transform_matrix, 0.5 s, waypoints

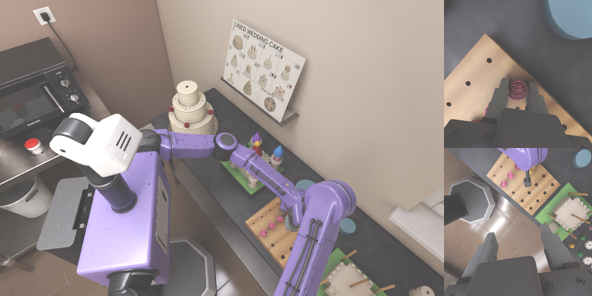R 521 -98 419, 2 14 -99, 99 -12 1, 67. L 610 86 48, 8 18 -98, 91 -42 0, 29. Base. Camera 289 -314 1073, 5 61 -79, 99 -11 -2
right matrix: 0.122 0.992 0.023 0.521 0.983 -0.124 0.135 -0.098 0.137 0.006 -0.991 0.419; gripper: 0.067
left matrix: 0.408 0.909 0.084 0.610 0.892 -0.416 0.176 0.086 0.195 0.003 -0.981 0.048; gripper: 0.029
base: 0.000 0.000 0.000

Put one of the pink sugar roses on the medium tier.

right matrix: 0.122 0.992 0.023 0.521 0.983 -0.124 0.135 -0.097 0.137 0.006 -0.991 0.419
left matrix: 0.262 0.964 0.057 0.590 0.945 -0.268 0.186 0.090 0.195 0.005 -0.981 0.163; gripper: 0.026
